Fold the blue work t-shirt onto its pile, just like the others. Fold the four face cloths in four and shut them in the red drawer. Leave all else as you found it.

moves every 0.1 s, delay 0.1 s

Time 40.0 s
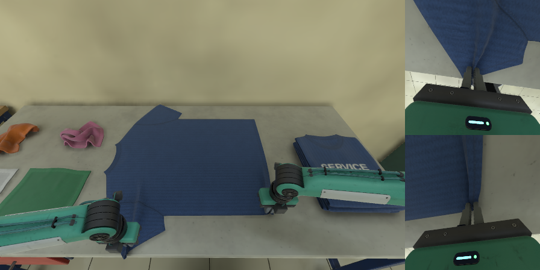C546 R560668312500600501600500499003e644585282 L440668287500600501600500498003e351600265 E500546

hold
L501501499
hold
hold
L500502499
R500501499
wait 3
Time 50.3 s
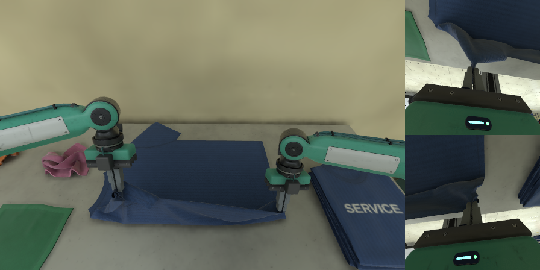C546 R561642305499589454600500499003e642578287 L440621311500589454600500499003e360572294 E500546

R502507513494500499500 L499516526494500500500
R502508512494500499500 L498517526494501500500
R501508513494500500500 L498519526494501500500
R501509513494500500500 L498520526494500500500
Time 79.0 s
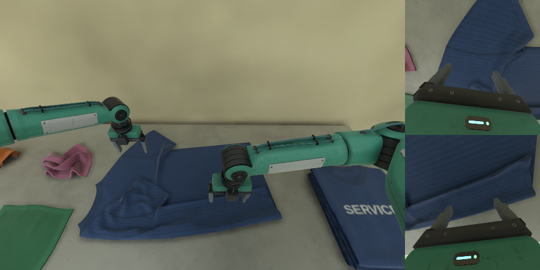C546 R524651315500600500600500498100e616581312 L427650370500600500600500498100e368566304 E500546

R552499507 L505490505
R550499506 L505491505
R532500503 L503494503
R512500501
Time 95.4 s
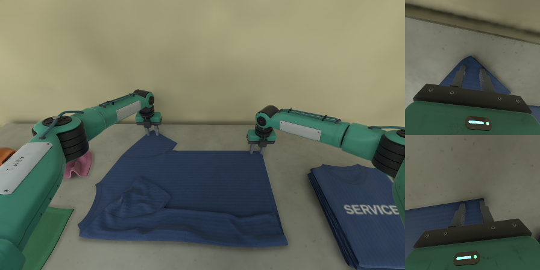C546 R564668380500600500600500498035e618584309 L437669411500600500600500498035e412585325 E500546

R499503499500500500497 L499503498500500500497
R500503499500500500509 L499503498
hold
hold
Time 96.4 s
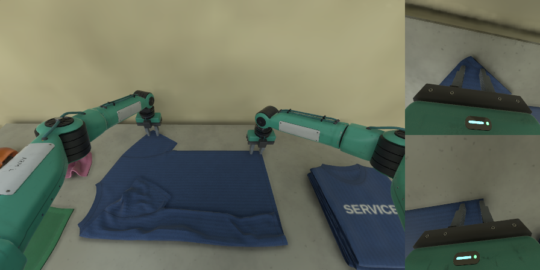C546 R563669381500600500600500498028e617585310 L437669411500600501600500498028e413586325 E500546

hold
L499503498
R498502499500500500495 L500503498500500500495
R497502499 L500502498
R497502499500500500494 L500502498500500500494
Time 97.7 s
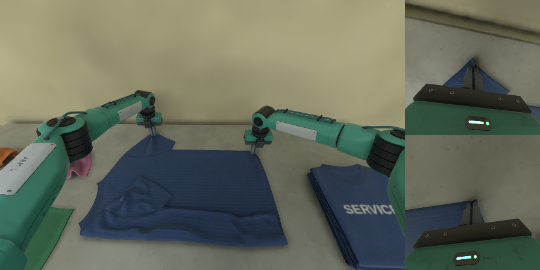C546 R561669381500600500600500499003e615585311 L437669412500600501600500499003e413586325 E500546

hold
R499503499
hold
hold
R499502498
hold
hold
R500502499
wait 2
R500496496501501500500 L499491491501500500500
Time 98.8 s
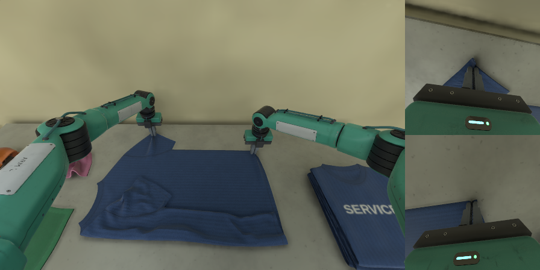C546 R560669381500600500600500499003e616585311 L437669412500600501600500499003e413586325 E500546

R500490493502501499500 L499480485502500500500
R500486490503500499500 L497473481503500500500
R499484489504500500500 L498472479503500500500
R501485490503500500500 L499473478503500500500
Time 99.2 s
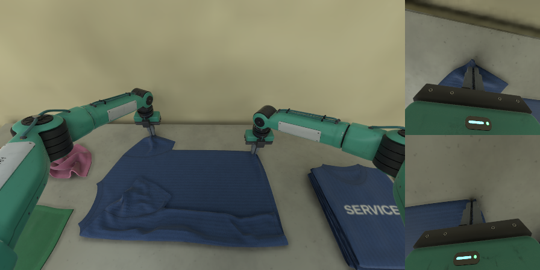C546 R561666378501600502600499498003e619584308 L437663406500600503600500498003e401581322 E500546

R501486490503500500500 L500474478502500500500
R501487490503500500500 L499476478503500500500e475485489
R500488489504500500500 L498475477504500500500e474484487
R500487488505500500500 L498475474504500500500e475485487
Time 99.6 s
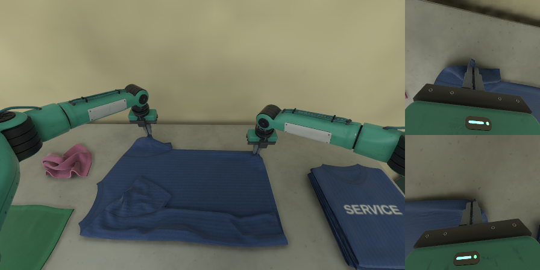C546 R561660374500600508600500498003e625581304 L436651397500600509600501498003e385573315 E500546

R500488487505500500500 L499476473504500499500
R501488488505500500500 L499478472504500500500
R501489488505500500500 L499478472504500500500
R501490487505500500500e509493493 L499480472505500500500
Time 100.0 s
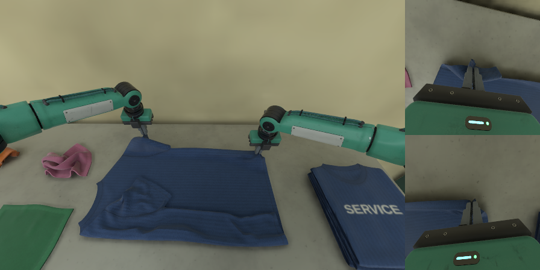C546 R561654369501599515600500498003e630578301 L436641386500599516600500498003e374568309 E500546

R501490486504500500500 L500482472505500500500
R501490486504500500500 L500484471504500500500
R500492485505500500500 L499485472504500500500
R500492485505500500500 L499485472504500500500
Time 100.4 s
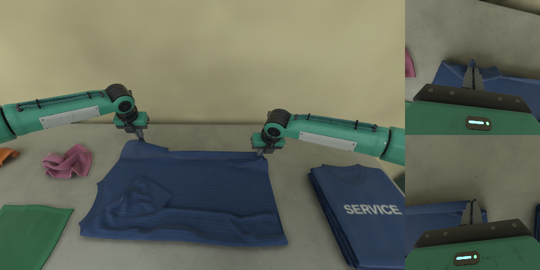C546 R561651364501598521600500497003e633576298 L436635376500598522600500499003e367566303 E500546

R500491484505499500500 L499485472505500500500e485492484
R501492484504500499500 L499486472505500500500
R501493484504500499500 L499489472504500500500
R501495485505500500500 L499492473504500500500
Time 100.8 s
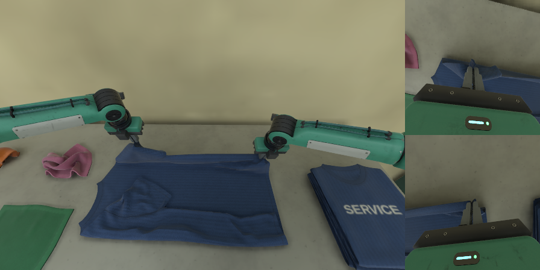C546 R561648358501596528600499497003e638576293 L435629363500596530600500499003e359563294 E500546

R500497486505500500500 L499494474505500500500
R500500487505500500500 L500499474505500500500
R501501488506500500500 L500504475505500500500
R501503489506500500500 L500510477506500500500
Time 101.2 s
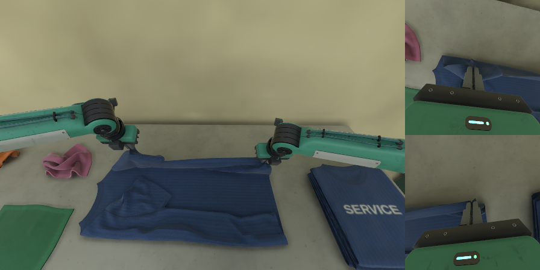C546 R561647353501594535600500497003e640576290 L435627354501593536600500499003e355563289 E500546

R501505490506500500500 L500514477506500500500
R500507491506500500500 L500517477506500500500e493507489
R500508491506499500500 L500519478506500500500
R501508490506500500500 L500520478506500500500
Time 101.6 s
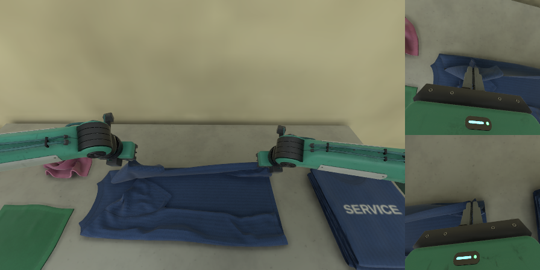C546 R562649349501590543600500497003e643578286 L435633345501590543600500499003e351566284 E500546

R501508489506500500500 L500521476505500500500
R500508488506500500500e502505495 L500521474506500500500
R500509487507500500500 L500522472506500500500
R500509488507500500500 L500524471507500500500
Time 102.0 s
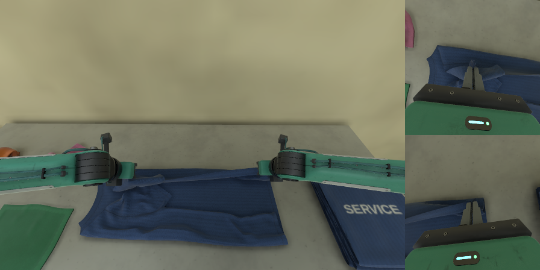C546 R562653344501586551600500498003e644582283 L435643334501585552600500499003e349573278 E500546

R500511487506500500500 L500525471506500500500
R500510488506500500500 L500524473506500500500
R501510489506500500500 L500522475506500500500e499514493
R501509490505500500500 L499518478505500500500
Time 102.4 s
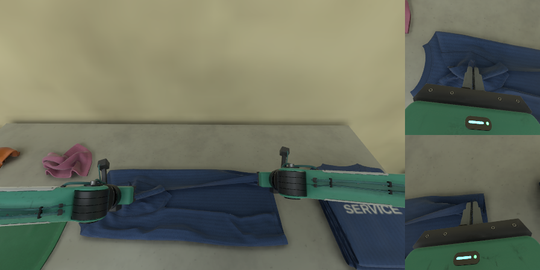C546 R562657340502581558600500497003e645585280 L434652324501581558600500499003e348579274 E500546

R500508491504500499500 L500515482504500500500
R500508492503499499500 L500513484
R500508493502500500500 L500512486502500500500
R501507495502500500500 L500510488503500500500
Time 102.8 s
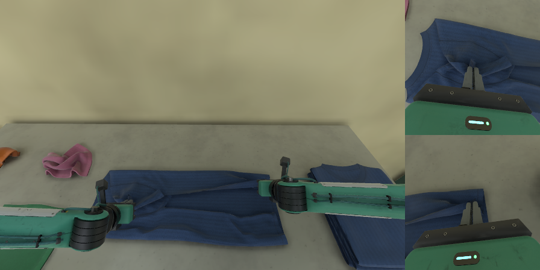C546 R562661337502578563600499498003e645588278 L434659316501578563600500499003e348584272 E500546

R501506495502500500500 L500508490
L500504493
R501501498501500500500 L500501497
R500500499 L500500499
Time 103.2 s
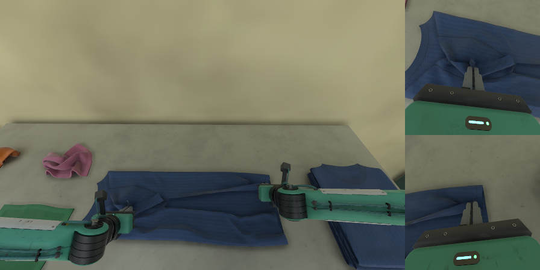C546 R562664336502576565600500498003e645590277 L434663312501576565600500499003e348587270 E500546

hold
hold
hold
L500500499501500501500
R501500499
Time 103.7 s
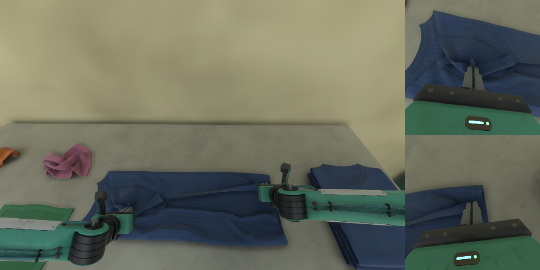C546 R562664335502576565600500498003e645590277 L434663313501576565600500499003e348587270 E500546

hold
hold
hold
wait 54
R501499498500500500510 L499500495497500499510
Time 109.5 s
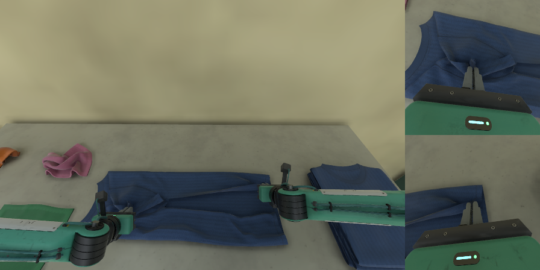C546 R562664335502576565600500498003e645590277 L434663313501575566600500499003e348587270 E500546

R502500496500500500517 L499501491494500499517
R504500495 L499500491493500500500
R505499496500500500512 L499499493494501500512
R505499497 L499499494495501500500
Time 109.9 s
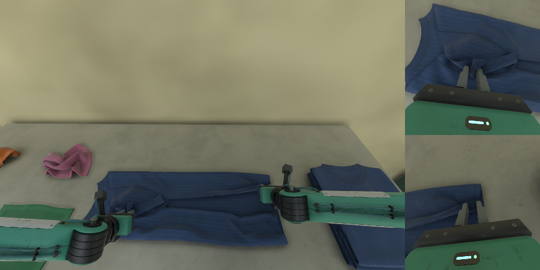C546 R564664334502576565600500498032e646590275 L434663310502581559600500498032e347585269 E500546

R505499497500500500512 L500499494494500500512
R504499496 L500499495494500500500
R503499496 L500498495494500500500e501493505
R502496494496500500500 L499496495491500501500
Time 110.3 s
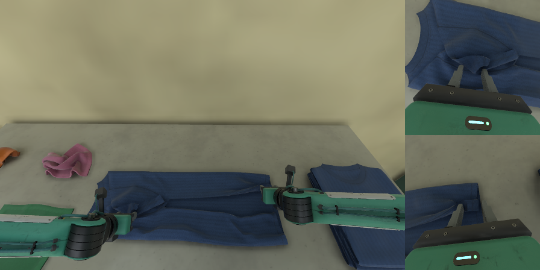C546 R565664333502576565600500498044e647589273 L433663308502585552600499498044e347583270 E500546

R501492492492500500500 L498492496487500501500
R500486490490500500500e503485504 L497487496485500500500
R500483488490500500500 L497484495485500500500
R500481486490500500500 L497482496485500500500
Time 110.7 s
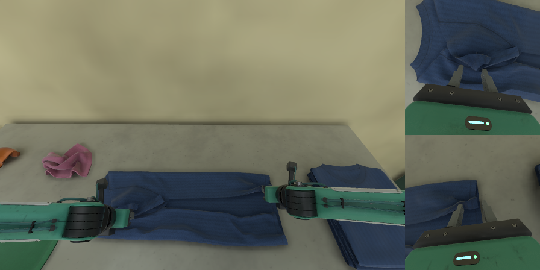C546 R565661330501583556600500498044e648586273 L433660306501593536600500498044e346579271 E500546

R500481486490499500500 L496482497485501500500
R499483487489495499500 L495483500489505501500
R498484489489491498500 L493485502493509501500
R496485489489489497500 L491486505495511501500
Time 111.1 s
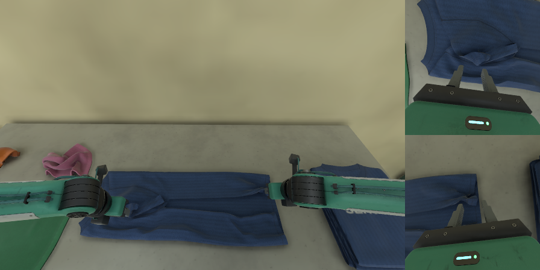C546 R565653324499591541600499505044e650578273 L430652306502598518600500491044e345571270 E500546

R495485488489488497500 L489487508495512501500
R493486487489488497500 L487487512495512502500
R492486488489488497500 L485487515496512502500
R490486488489488497500 L483486518496512502500
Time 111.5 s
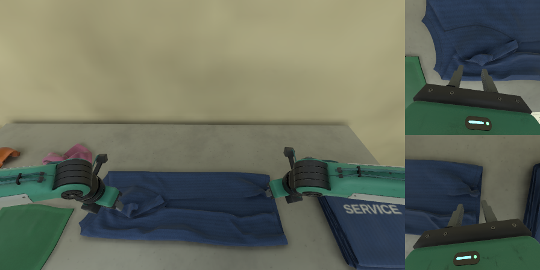C546 R563648319497596528598497520044e650575275 L426647310502599512597501476044e344568268 E500546

R489486488489488497500e491490518 L481487520496512501500
R487486487489489497500 L479487523495512501500
R487486487489489497500 L478487525495512502500
R486487487489488497500 L477487528496512502500e502492507
